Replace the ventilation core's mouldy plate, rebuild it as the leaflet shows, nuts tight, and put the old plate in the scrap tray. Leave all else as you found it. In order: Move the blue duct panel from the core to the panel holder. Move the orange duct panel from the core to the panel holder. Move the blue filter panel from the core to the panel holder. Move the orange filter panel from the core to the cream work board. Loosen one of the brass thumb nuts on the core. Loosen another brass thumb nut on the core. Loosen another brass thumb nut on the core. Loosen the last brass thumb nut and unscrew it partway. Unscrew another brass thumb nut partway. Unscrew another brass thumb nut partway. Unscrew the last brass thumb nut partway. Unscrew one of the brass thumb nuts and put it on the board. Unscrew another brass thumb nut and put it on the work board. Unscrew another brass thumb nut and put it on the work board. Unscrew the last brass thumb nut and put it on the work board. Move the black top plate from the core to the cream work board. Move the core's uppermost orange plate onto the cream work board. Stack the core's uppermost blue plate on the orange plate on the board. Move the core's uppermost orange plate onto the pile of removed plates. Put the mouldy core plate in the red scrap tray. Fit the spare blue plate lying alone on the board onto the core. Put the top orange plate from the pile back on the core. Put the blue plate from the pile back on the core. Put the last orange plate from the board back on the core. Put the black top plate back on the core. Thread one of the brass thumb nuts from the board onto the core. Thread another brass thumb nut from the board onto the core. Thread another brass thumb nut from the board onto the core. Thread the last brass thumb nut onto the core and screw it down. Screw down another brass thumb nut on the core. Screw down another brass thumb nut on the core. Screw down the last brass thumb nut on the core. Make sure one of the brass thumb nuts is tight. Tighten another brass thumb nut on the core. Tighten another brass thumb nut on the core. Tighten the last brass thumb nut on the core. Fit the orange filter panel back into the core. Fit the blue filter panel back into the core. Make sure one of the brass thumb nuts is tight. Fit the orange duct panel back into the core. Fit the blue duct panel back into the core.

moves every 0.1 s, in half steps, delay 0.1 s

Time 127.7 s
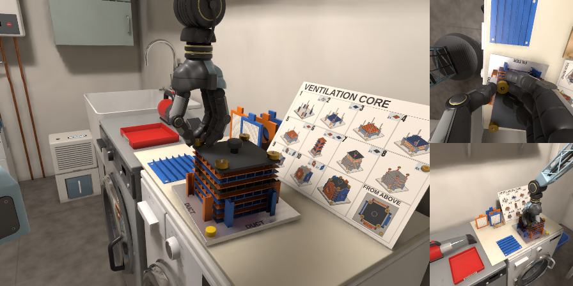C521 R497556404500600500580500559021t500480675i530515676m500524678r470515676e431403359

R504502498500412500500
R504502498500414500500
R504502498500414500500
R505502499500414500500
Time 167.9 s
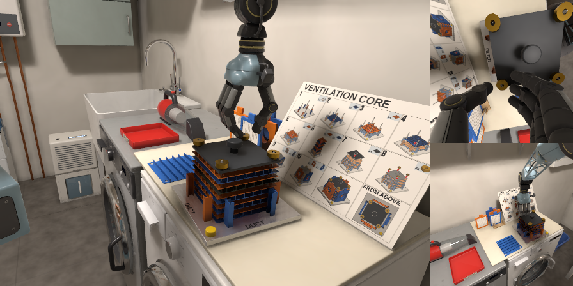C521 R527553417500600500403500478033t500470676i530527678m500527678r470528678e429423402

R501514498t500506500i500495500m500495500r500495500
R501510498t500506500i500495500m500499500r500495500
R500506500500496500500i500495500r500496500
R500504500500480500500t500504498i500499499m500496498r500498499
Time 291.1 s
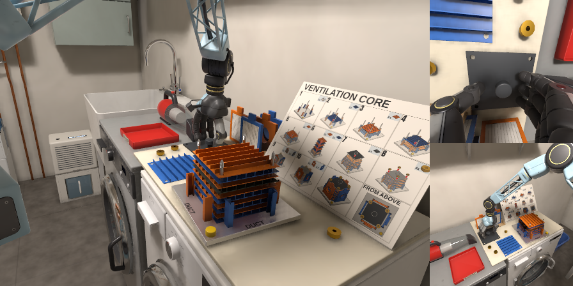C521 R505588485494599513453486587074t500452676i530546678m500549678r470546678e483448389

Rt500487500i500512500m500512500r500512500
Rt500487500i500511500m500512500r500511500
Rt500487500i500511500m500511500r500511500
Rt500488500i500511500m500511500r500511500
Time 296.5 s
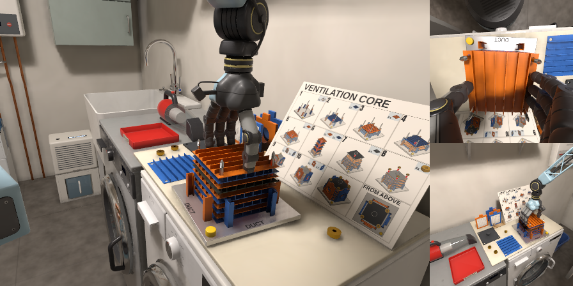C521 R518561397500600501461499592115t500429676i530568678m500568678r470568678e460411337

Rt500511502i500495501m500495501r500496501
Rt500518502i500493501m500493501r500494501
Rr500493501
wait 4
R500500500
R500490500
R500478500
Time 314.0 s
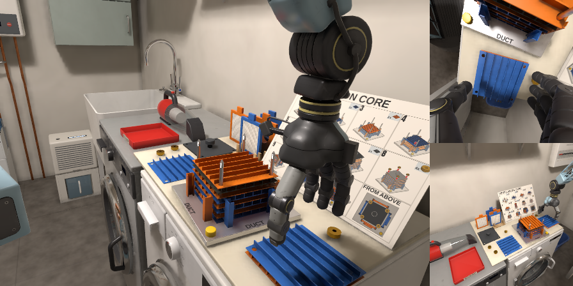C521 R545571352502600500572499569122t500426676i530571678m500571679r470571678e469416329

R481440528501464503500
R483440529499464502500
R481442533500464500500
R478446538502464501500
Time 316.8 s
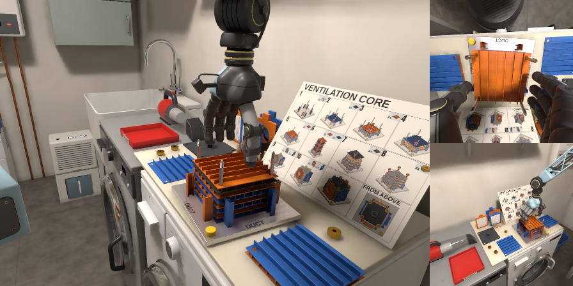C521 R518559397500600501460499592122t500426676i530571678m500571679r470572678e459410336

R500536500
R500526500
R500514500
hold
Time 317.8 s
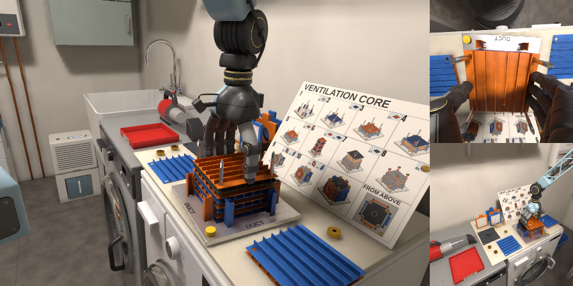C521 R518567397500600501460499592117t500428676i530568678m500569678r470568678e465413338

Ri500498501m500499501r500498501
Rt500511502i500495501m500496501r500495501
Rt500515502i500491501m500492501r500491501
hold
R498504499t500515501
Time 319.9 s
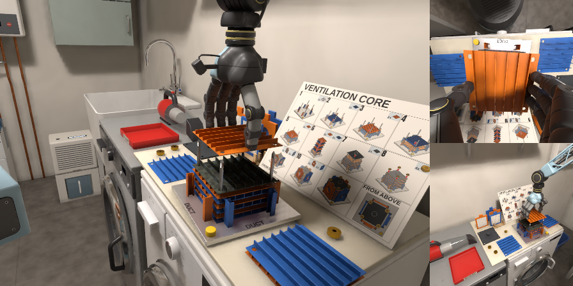C521 R518548396500600501460499592114t500431676i530568678m500568679r470568678e451406334

R538492434e506502469
R546500420500496500500
R552504410
R554510407500496500500
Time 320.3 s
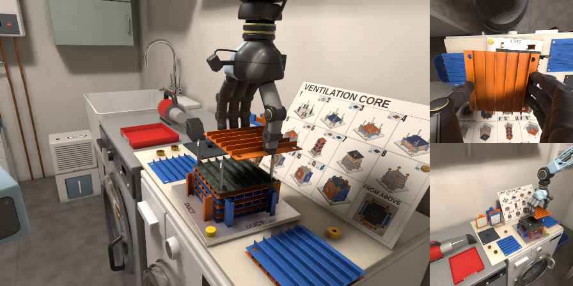C521 R526546382499600501458499591114t500431676i530568678m500568679r470568678e452406328

R553518408500496500500
R548534417498496499500
R540554426498496499500
R533572438
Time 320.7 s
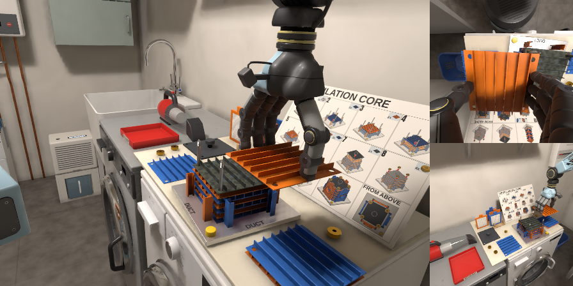C521 R537550363499600501455499590114t500431676i530568678m500568679r470568678e457409321

R531582446498498499500
R526584455498496499500
R521580464499496497500
R515570474
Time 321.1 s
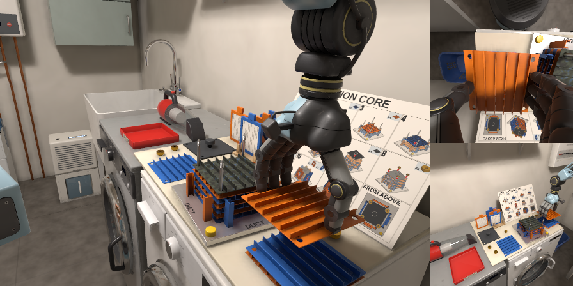C521 R544567351499600501453499588114t500431676i530568678m500568679r470568678e470417315

R509560484499498497500e538530490
R503550495
R501540498
R499524502500500500500
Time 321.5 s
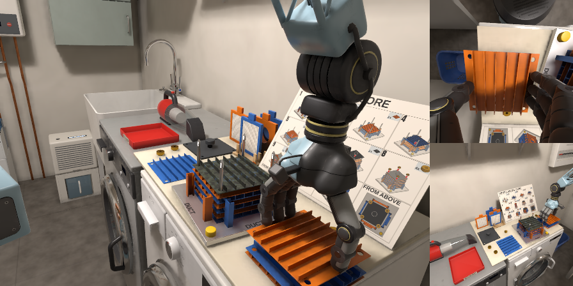C521 R546580347499600501452499588114t500431676i530568678m500568679r470568678e479424313

hold
hold
R500498500
hold
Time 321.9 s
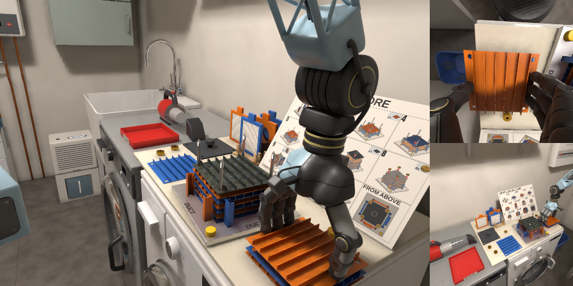C521 R546583347499600501452499588114t500431676i530568678m500568679r470568678e481425313

R502502501499500497500
hold
R501504503499500497500
R501506503501500498500
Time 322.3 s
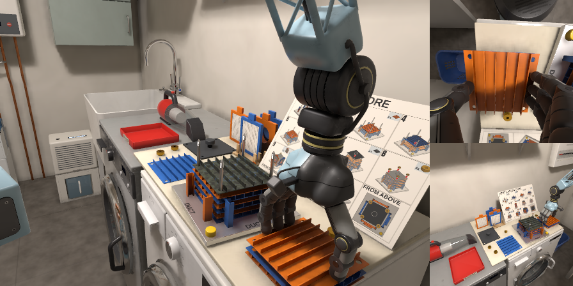C521 R547584347501600500452500588114t500431676i530568678m500568679r470568678e481425314

R499508502
R500508500
R500510500
R500510500
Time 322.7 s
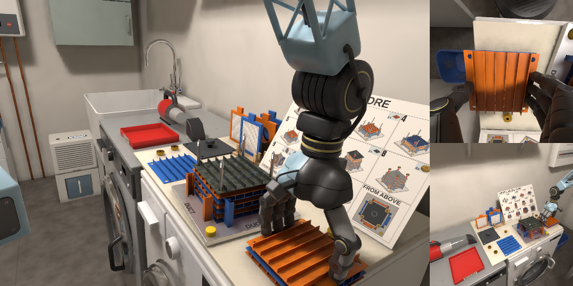C521 R547585348501600501452500588114t500431676i530568678m500568679r470568678e482426314

R500500500
hold
hold
hold
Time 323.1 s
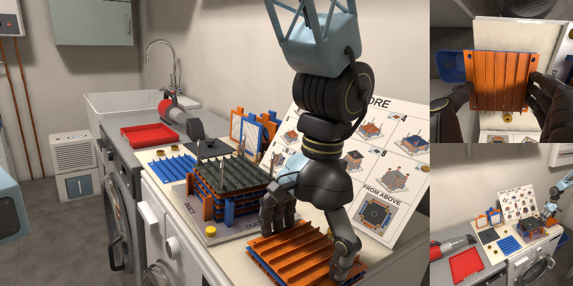C521 R547586348501600501452500587114t500431676i530568678m500568679r470568678e482426314

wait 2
Ri500492501
R498500499t500511501i500494501m500495501r500494501
Rt500504500i500499500m500499500r500499500
Rt500497500i500502500m500503500r500502500
Rt500496500i500503500r500503500
Rt500495499i500503499m500503499r500503499
R500500500t500495499i500503500m500503499r500502500
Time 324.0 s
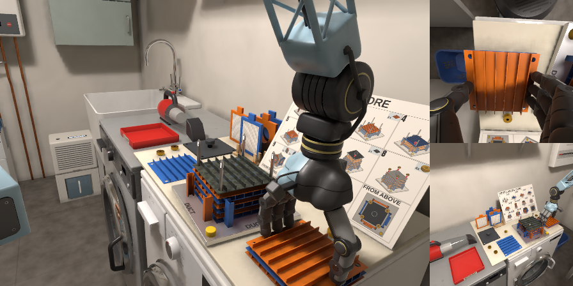C521 R547586348501600501452500588118t500429677i530570678m500570679r470570678e482426314

R500484500r500501500
R500462500t500499500i500501500m500501500
R497444505500508500500
R494436510500520500500t500501500i500499500m500499500
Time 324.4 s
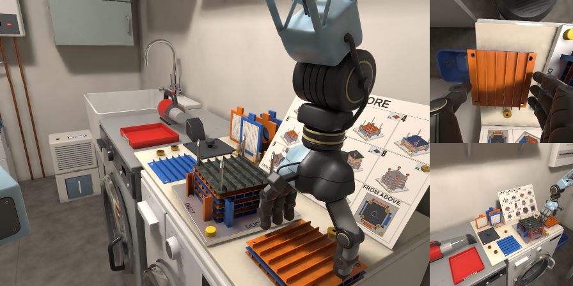C521 R547580348501600501452500588124t500425676i530572678m500572678r470572678e479424314

R488430521500536500500
R481422533500552500500
R474416545501562503500
R470414552501568503500
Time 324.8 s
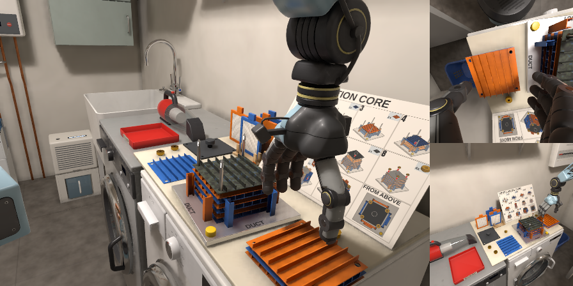C521 R544565353502600500481500598122t500426676i530572678m500572678r470572678e468415319

R466420559501568503500
R461430568502568501500
R456450576502568501500
R454470584501566503500
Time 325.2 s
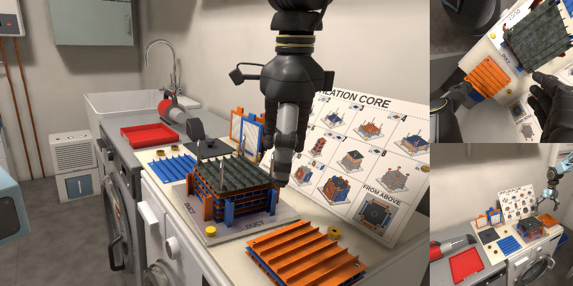C521 R536549366502600501532499595122t500426676i530572678m500571678r470572678e454407329

R452484588501564503500
R453492586502562501500
R455498578502556501500
R461502568502550501500
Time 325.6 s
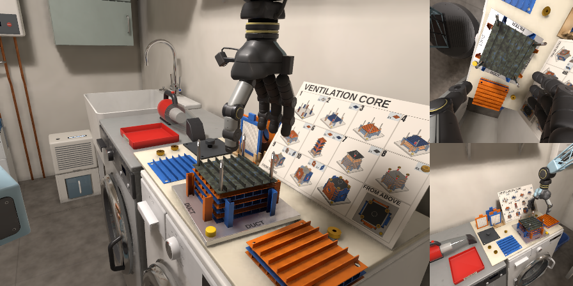C521 R525545384502600500572499569122t500426676i530572678m500571678r470572678e446404338

R468508555502542501500
R474510545500534500500
R483516529500526500500
R494524515502518501500
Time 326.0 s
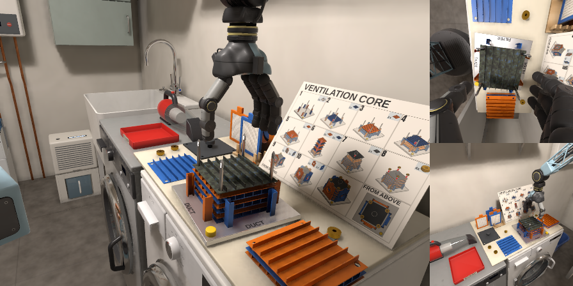C521 R519547396502600500589499545122t500426676i530572678m500571678r470572678e444404344

R498520503
hold
R498500499500500500500
hold
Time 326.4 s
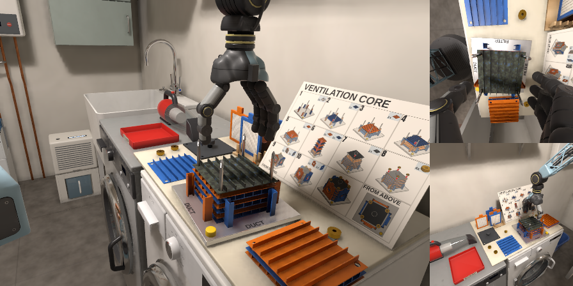C521 R518550397501600500592499540122t500426676i530572678m500571678r470572678e446405346

hold
R503512499
R502532501e522510501
R502552501e535516507
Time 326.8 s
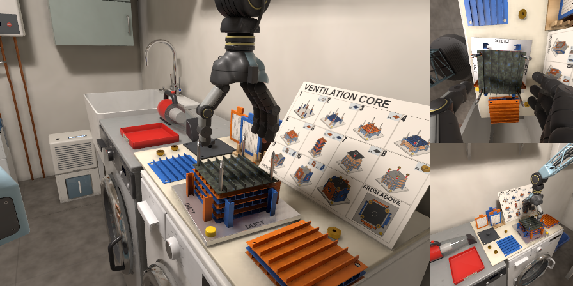C521 R518552397501600500592499540122t500426676i530572678m500571678r470572678e447405346

R503562499
R500560500
R499554502501500498500
R500544500
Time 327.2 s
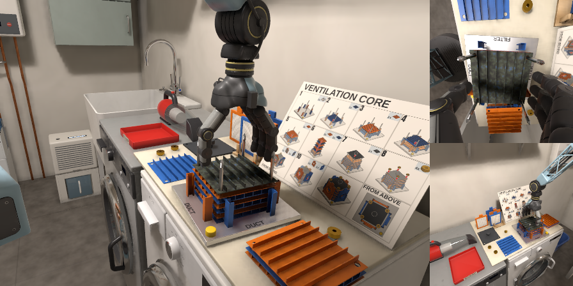C521 R519565397501600500592499540122t500426676i530572678m500571678r470572678e455410349

R501534498
R500520500
hold
R497502501
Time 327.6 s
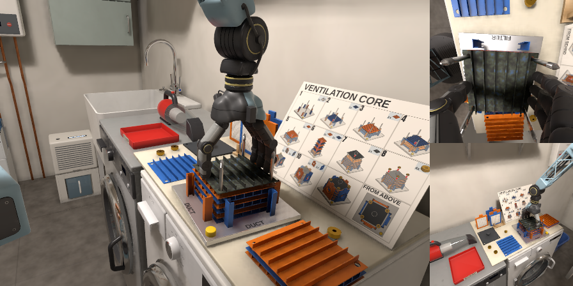C521 R519570397501600500592499539122t500426676i530572678m500571678r470572678e459412351

hold
Rm500499500
Rt500504500i500496500m500495500r500496500
Rt500508500i500492500m500492500r500493500
Rt500511500i500489500m500494500r500490500
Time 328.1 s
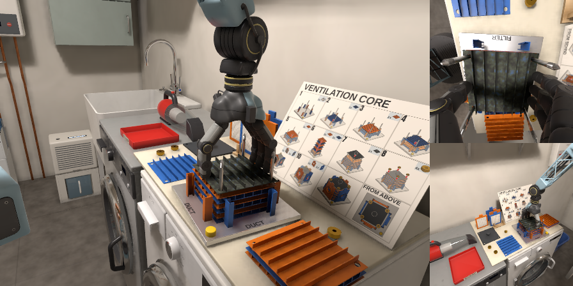C521 R519571397501600500592499540119t500427675i530570678m500569678r470570678e459412351

R500502500t500511500i500495500m500499500r500495500
Rt500501501i500499500m500498500r500499500
Rt500507502i500495501m500495501r500496501
Rt500513502i500492501m500491501r500492501
Rt500517502i500490501m500490501r500491501
hold
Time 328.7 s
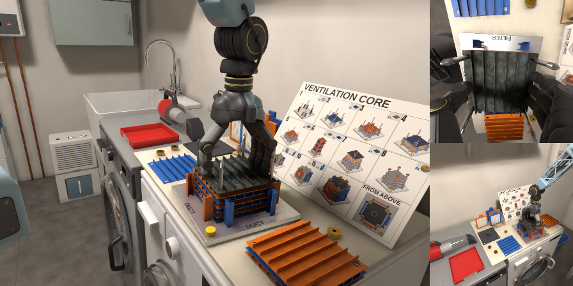C521 R519570397501600500592499539115t500429676i530567678m500567678r470567678e459412351

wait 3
R498494499
R498482499
R498468499
R500462500
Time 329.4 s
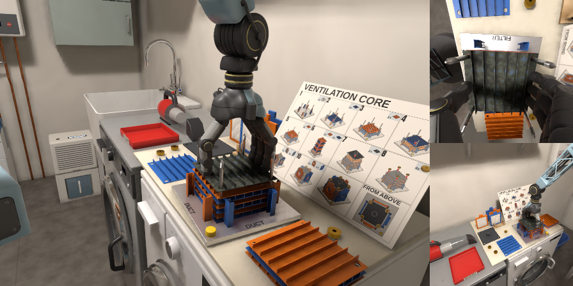C521 R519568397501600500592499540114t500429676i530567678m500567678r470567678e458412350

R500460500
R500460500
R500460500
R500462500
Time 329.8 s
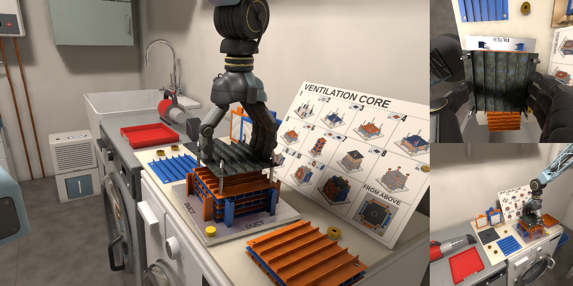C521 R519560397502600501592498540114t500429676i530567678m500567678r470567678e453408348

R500460500
R500460500
R498462503
R493464508
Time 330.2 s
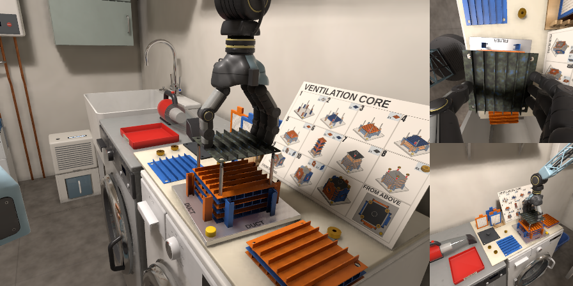C521 R519551397502600500592498540114t500429676i530567678m500567678r470567678e448406346

R484472523
R476480542
R465492561
R457500574499498502500
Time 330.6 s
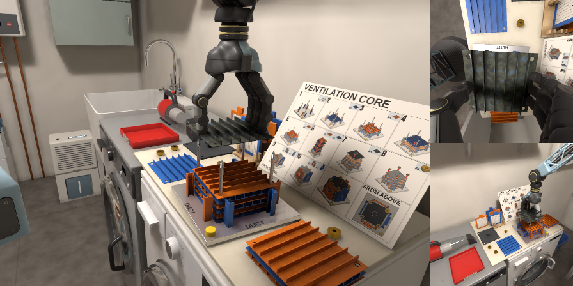C521 R515546403502600500592498539114t500429676i530567678m500567678r470567678e443404346

R449506584500496500500
R445508591e504508530
R441508593502498501500
R444508592
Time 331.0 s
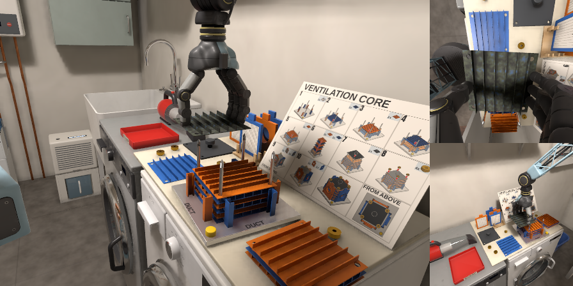C521 R504547421502600500591498541114t500429676i530567678m500567678r470567678e443405352

R443510594500498500500
R443512594500498500500
R444512592502496501500
R445514591
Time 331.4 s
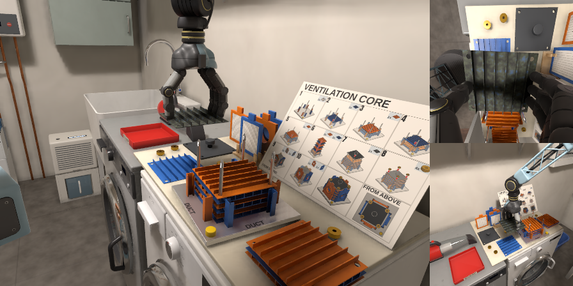C521 R491550441501600500591499542114t500429676i530567678m500567678r470567678e444408362

R444514592
R444516592500498500500
R444518592
R444518592503498499500e504528558
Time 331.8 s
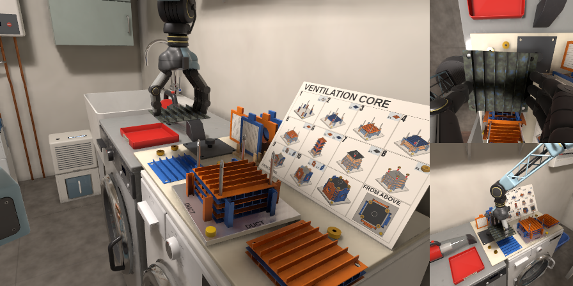C521 R479553461501600499590499544114t500429676i530567678m500567678r470567678e444413374

R444518592503498499500e504530558
R445518591503496499500
R442518591
R442518591502498501500
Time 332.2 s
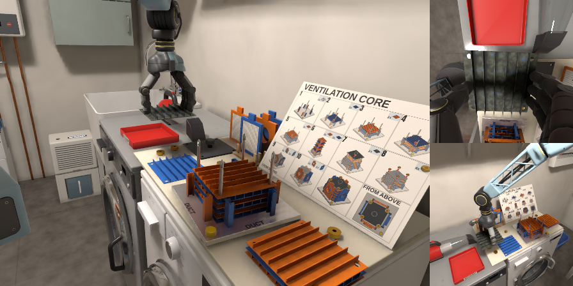C521 R467557481501600500589499546114t500429676i530567678m500567678r470567678e445419387

R445520591502498501500
R448524590
R449536584501498498500
R453550577501496498500
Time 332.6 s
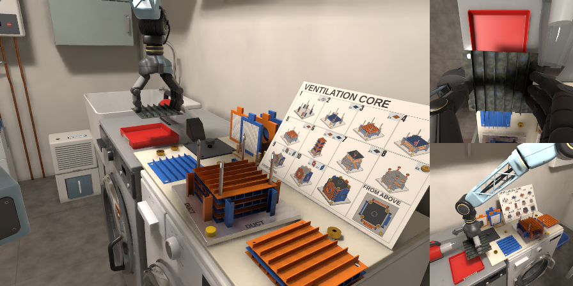C521 R455562500501600500589499546114t500429676i530567678m500567678r470567678e442428402

R462560561
R474564545e502550548
R483560529
R489554519502498501500
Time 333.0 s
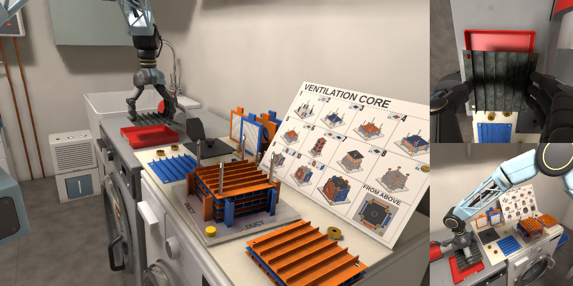C521 R448575513501600500588499548114t500429676i530567678m500567678r470567678e440440415

R492544509
R498534503
R500520500
hold
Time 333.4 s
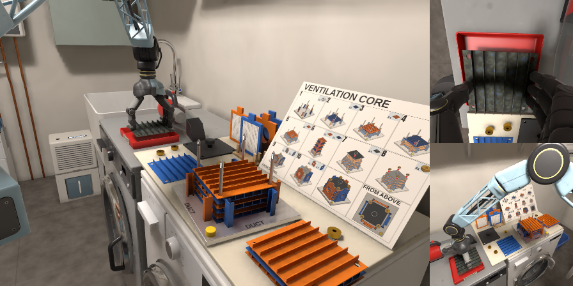C521 R447584515501600500587499549114t500429676i530567678m500567678r470567678e441446421

hold
hold
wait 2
R486502504
R473506507
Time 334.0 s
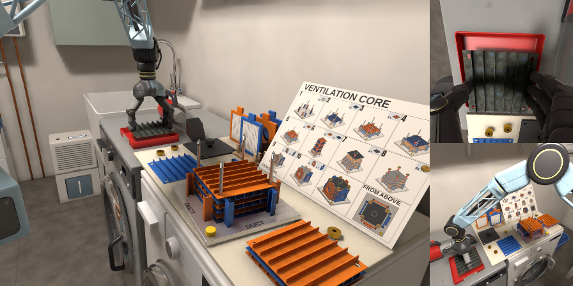C521 R446584515501600500587499549114t500429676i530567678m500567678r470567678e441447421

R468508507498500499500
R475506504
R485502503
hold
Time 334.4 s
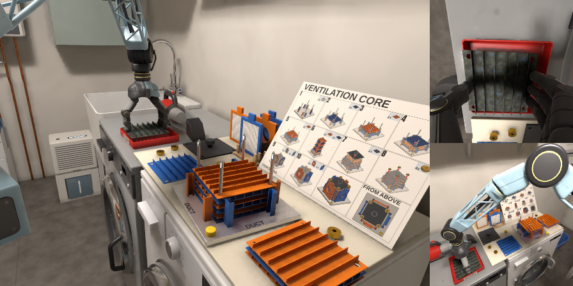C521 R441586516501600500587499549114t500429676i530567678m500567678r470567678e437448423

hold
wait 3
R502502501
R500506500
R501510498
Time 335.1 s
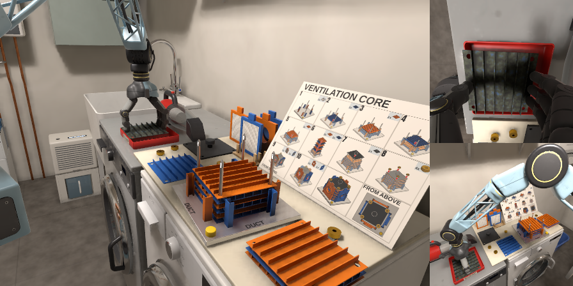C521 R440586516501600500587499549114t500429676i530567678m500567678r470567678e437448423

R501510498
R500510500
R500498500
hold
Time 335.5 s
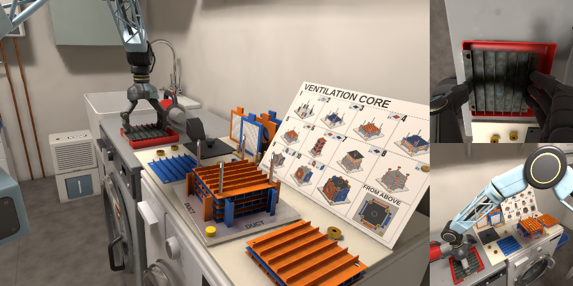C521 R440588516501600500587499549114t500429676i530567678m500567678r470567678e437449424

hold
hold
hold
hold
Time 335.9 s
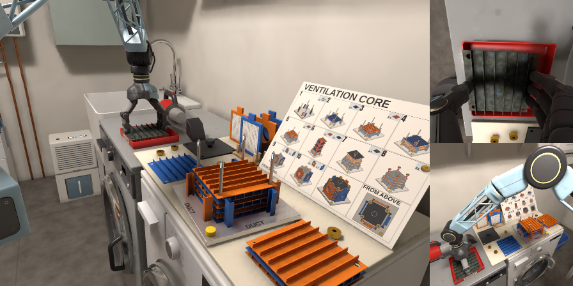C521 R440587516501600500587499549114t500429676i530567678m500567678r470567678e437449424

R506496501
R511492504
R517492507500498500500
R519498511
R517510507
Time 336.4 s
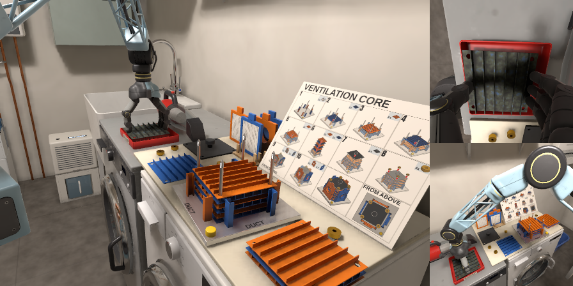C521 R442586517501600500587499549114t500429676i530566678m500567678r470567678e438449424

R510516503500498500500
R503512502
hold
hold
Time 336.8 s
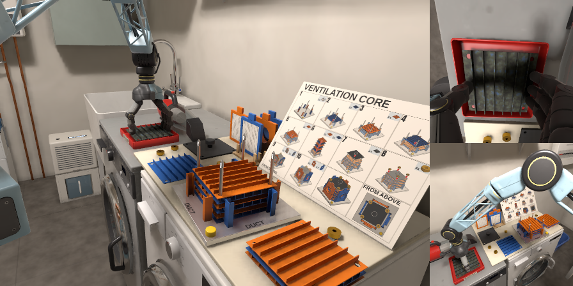C521 R444589518501600499587499550114t500430676i530566678m500567678r470567678e439451425

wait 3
R500502500
R500506500
R500510500
R501510498
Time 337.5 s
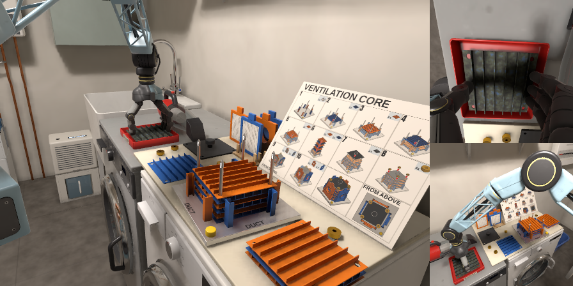C521 R444589518501600500586499550114t500430676i530566678m500567678r470567678e439452425

R501508498
R500508500
R500510500
R500512500
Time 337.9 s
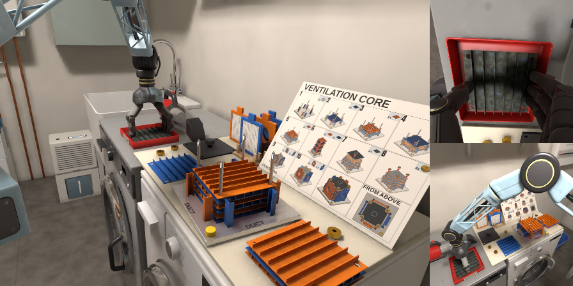C521 R445591518501600500586499550114t500430676i530566678m500567678r470567678e439453426

R500510500
R500510500
R498510499
R500500500
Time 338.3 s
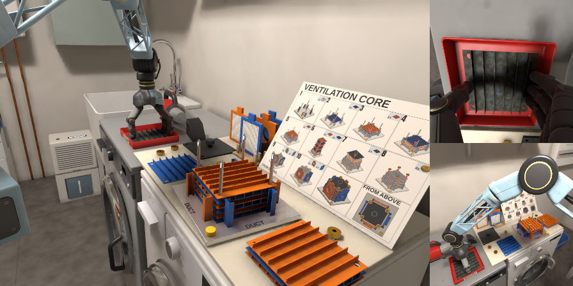C521 R444594519501600500586499550114t500430676i530566678m500567678r470567678e439454427

hold
R501498498
hold
hold
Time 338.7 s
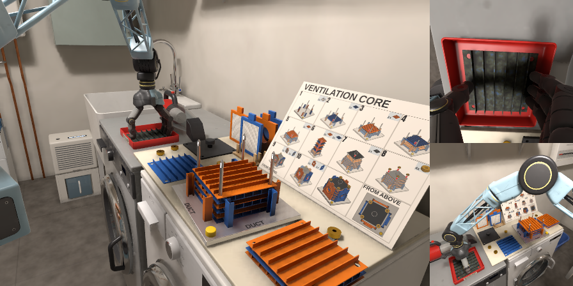C521 R444594519501600499586499550114t500430676i530566678m500567678r470567678e440454427

hold
R500500500t500515501i500492501m500491501r500492501
Rt500506500i500496500m500496500r500497500
Rt500499500i500501500m500501500r500501500
hold
Rt500499500i500501500m500501500r500501500
Rt500499500i500502500m500502500r500502500
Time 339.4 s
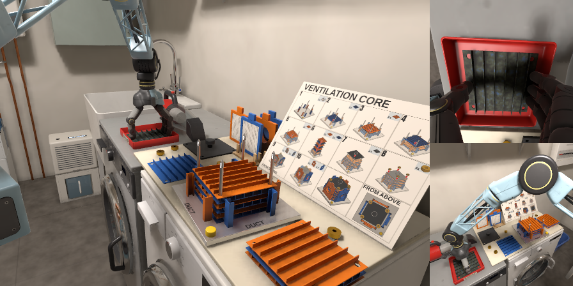C521 R445594518501600500586499550116t500428676i530567678m500567678r470567678e440454427

Rt500498500i500503500m500503500r500503500
Rt500496500i500504500m500504500r500503500
hold
Rt500498500
Ri500502500
R498484499
